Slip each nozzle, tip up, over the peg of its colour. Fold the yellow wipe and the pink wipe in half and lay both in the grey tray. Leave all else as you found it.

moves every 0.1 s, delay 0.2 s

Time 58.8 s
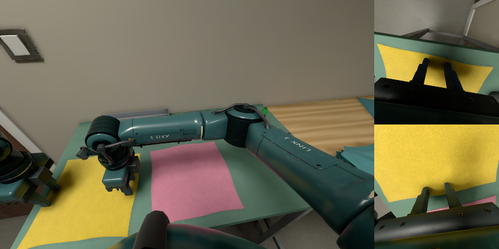C541 R453612306500600500489500599036e527560317 L397612297500600500489500599036e361547233 E490541

hold
R500501499 L500501500
R500503500 L500503500
R500504500 L500503500
hold
L500503500500500500500
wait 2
R500504500499500500490 L500503500500500500490
R500503500499500500490 L500503500500500500490
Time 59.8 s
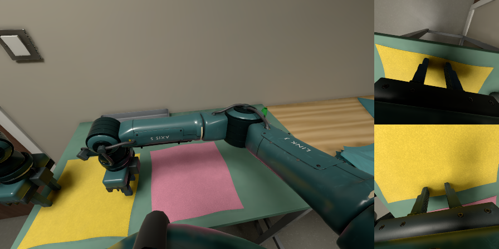C541 R452612306500600501489499599036e527560317 L397612298500600500489500599036e361547233 E490541

R500503499500500500490 L500503501500500500490
R500503499500500500490 L500503501500500500490
R500503499499500500490 L500503501500500499490
R500503500499500500492 L500503500500500499491
R500503500500500500492 L499503501500500500494
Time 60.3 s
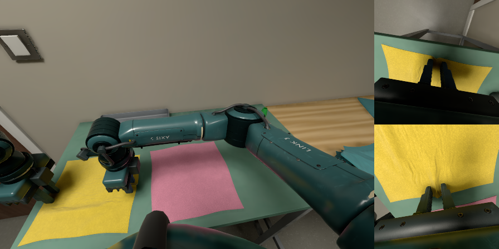C541 R452612306500600501489499599015e527560318 L397612298499600500489500599013e361547233 E490541

L499503500500500500495
R501503500499500500495
hold
hold
R501503500500500499500
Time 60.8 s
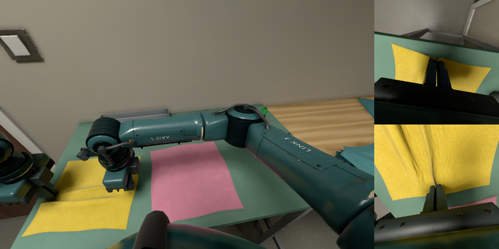C541 R452612306499600500489500599002e527560318 L397612298500600500489500599004e361547233 E490541

hold
hold
hold
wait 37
R501487501 L499487501e500494501
R500470501 L499471501e499489499
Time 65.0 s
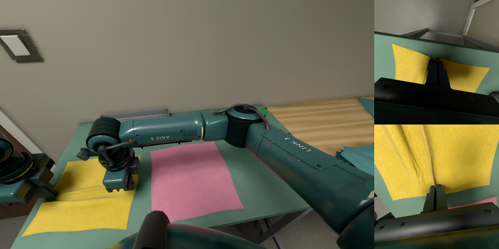C541 R452612306499600500489500599002e527560317 L397612298500600500489500599002e361547233 E490541

R500457500 L499459500
R500452499 L499454499
R501451500e496467503 L499453499
R501451502e498458503 L500452501
R502453508500499500500 L501454506500500501500
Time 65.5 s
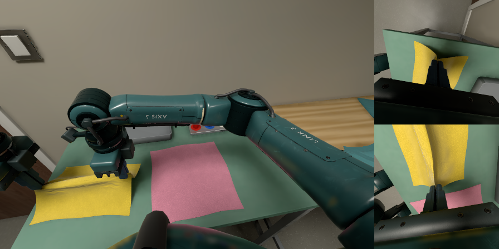C541 R452590306500600500489500599002e526547319 L397591297501600500489500599002e361542232 E490541

R503458518502499500500e506460500 L503458514501500501500
R507471535506499500500e512461500 L506468531505499501500
R509484550511499501500e515475501 L509481546511498502500
R511495558513498502500 L511492554513498502500
R511500560513498502500 L512499557513498502500
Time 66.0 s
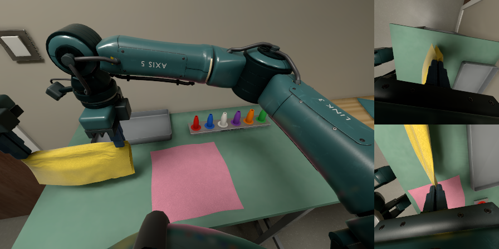C541 R455571320499600509487491599002e530528320 L400571310499600508487491599002e363538245 E490541

R511503561513499501500 L512503558513498502500
R511503562513499501500 L512504558513499502500
R511503560513498502500 L512503557513499502500e517500532
R511503560513498502500 L512502557513498502500e517500529
R511504559513498502500 L511503557513498502500e519502529
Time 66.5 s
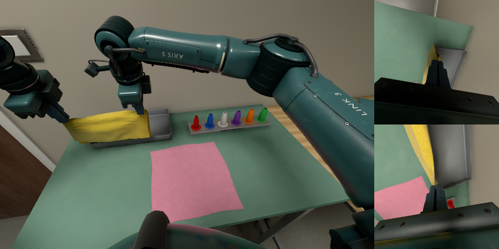C541 R460571352495595531485469594002e537528321 L406571341495595531485469594002e371539263 E490541

R510505558512498501500 L510505556513498502500
R507509551511499501500 L507508548512499502500
R503512541510499501500 L503512537510500502500
R500515533509499501500 L500515530509500502500
R499517528508500502500 L499516527508500501500
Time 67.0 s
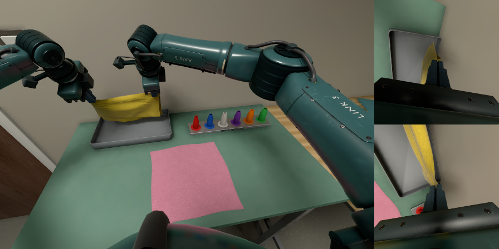C541 R464574380491587549483451585002e537531322 L410574368490586549484450585002e380541276 E490541

R498518524508500502500 L497517523507500501500
R497517520507500501500 L497516519506500501500
R498511512 L498510511504500501500
hold
L500500500
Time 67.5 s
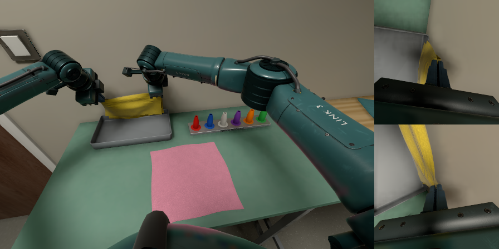C541 R463582392489581558485441579002e534537321 L409582379488580559485440579002e384546279 E490541

hold
hold
hold
R500500500501500500500
hold
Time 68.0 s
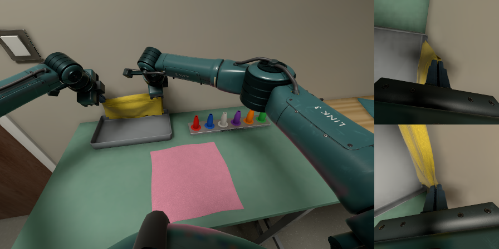C541 R463582392489580558485441579002e534537322 L409582379488580559486440579002e384546279 E490541

hold
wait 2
R502507489499500500500 L502508489499500499500
R504514478 L504515478
R506517473499500500500 L505518473498500499500e487503486
R506518473498500500500 L505519473
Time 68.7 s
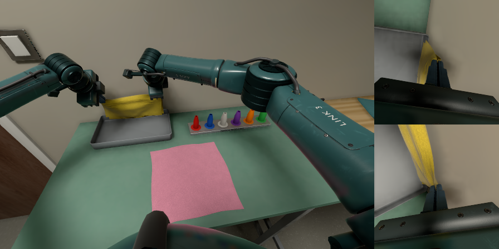C541 R464585389489581558485441579002e538538322 L410584376489581558485441579002e381548276 E490541

R505521474 L505521474499500500500
R504523475 L504523475
R504523478 L504522478
R504521480 L504521480
R503519483 L503520482
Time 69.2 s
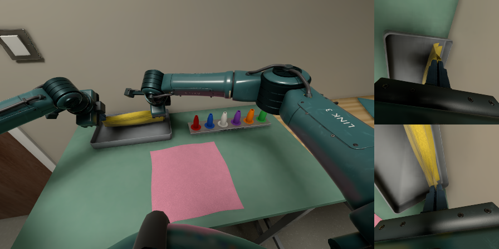C541 R466595374489581557485442580002e545541323 L412595362489581557485442580002e375551268 E490541

R502517485 L502517485
R503517486 L502516487
R503516487 L503515487
R501509493 L502509492
hold
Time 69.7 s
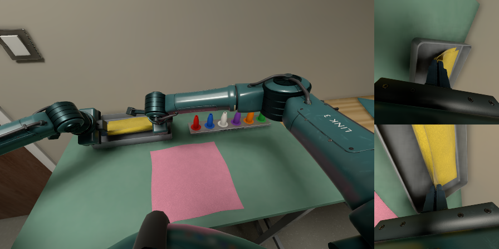C541 R468606365489581557484442580002e547546323 L414605353489582557485442580002e373555264 E490541

R500500500
hold
R500500500500500500513 L500500500500500500513
hold
R500500500
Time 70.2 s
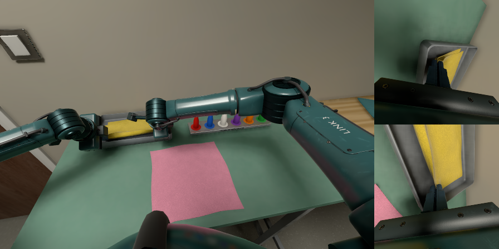C541 R468607364489581557485442580008e547546323 L414607351489582557485442580005e372555263 E490541

hold
R500498499 L500498500
R501489495 L501489495
R503479490499500500500 L502478490499500500500
R508475485498500499500 L508475485498500499500
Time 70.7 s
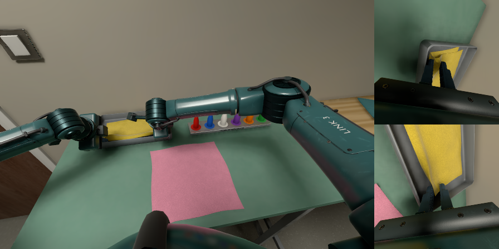C541 R469605363489581557484442580015e548545323 L415605350489582557485442580015e372554262 E490541

R514478482496500499500 L516479481496500499500
R526488477492500498500 L527490475491499499500
R537497472488500498500 L537497472487499498500
R541501471486500497500 L542501470486500497500e514496522
R542502471486499497500 L542502470487500497500
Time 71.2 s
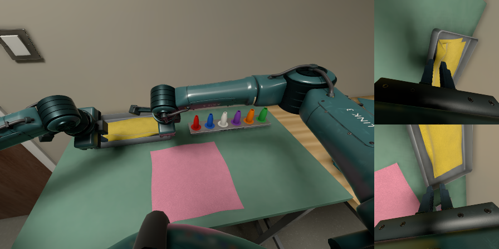C541 R480596352491588547483452586015e560539323 L426596339491588546483453587015e374551266 E490541

R542502470486499497500 L542502470486499498500
R542502470486500497500 L542502470486499498500
R541502471485500497500 L542501470486500497500
R542502470485499497500 L542501469486500497500
R542502470486499497500 L542501470486499497500
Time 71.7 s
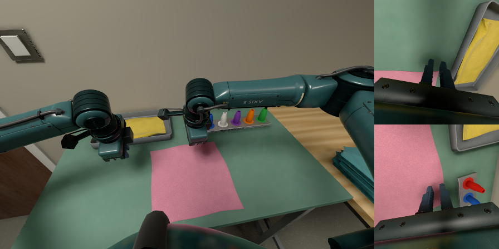C541 R503597336495597523481477595015e580539318 L450597323496597522480478595015e385551280 E490541

R540501472487500497500e533498481 L540501471487499497500
R533501476489500497500e525498484 L533501476489500498500
R523501483491499498500e517498488 L523501483492500498500
R512501491e510499493 L512500491
R504500498e503500498 Le501497501
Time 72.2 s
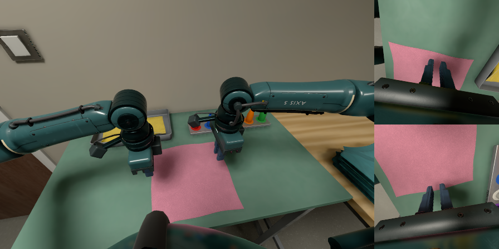C541 R522597322500600501479499598015e596539309 L469597309500600501479499598015e398554290 E490541

L500500500500500500500
hold
hold
hold
R504514499500501500521 L501514502500501500521
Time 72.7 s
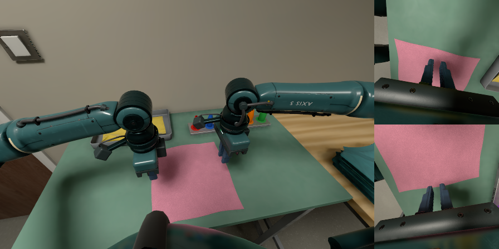C541 R523598322500600500479500598015e597539308 L470598308500600500478500598015e398554290 E490541

R507528498 L501528504
R506532498500501500500 L501531504
R503526499 L501526502
R501519499 L500519500
R501513500 L500512500
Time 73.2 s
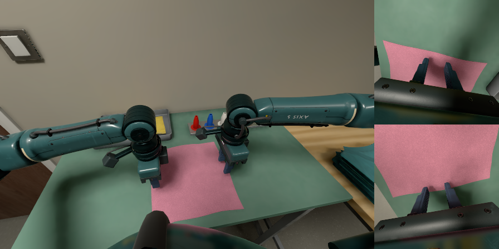C541 R525610321500600500480500598036e598544307 L471610310500600499479501598036e399560289 E490541

R500507500 L500507500
hold
hold
R500503500500500500490 L500502500500500500490
R500503500500500500490 L500502500500500500490
R500503501500500500490 L500502500500500500490
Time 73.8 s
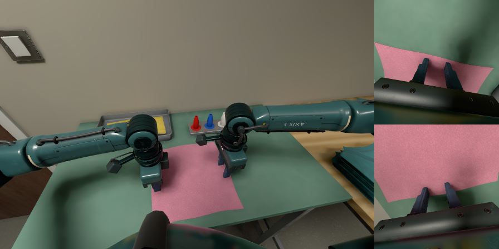C541 R525613321500600500480500598036e598546307 L470613310500600500479500598036e399561288 E490541

R500503501500500500490 L500502501500500500490
R500503501500500500490 L500502501500500500490
R500503500500500500491 L500502500500500500491
R500503500500500500491 L500502500500500500492
L500502500499500500495
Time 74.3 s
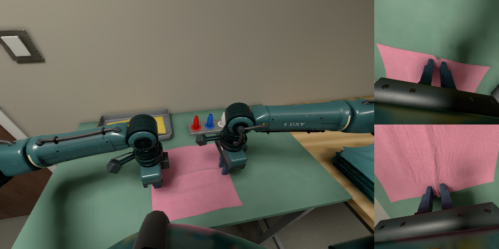C541 R525613321500600500480500598013e598546307 L471613310500600500479500598012e399561289 E490541

R500503501499500500495
L499502500500500500500
L499502500
hold
hold
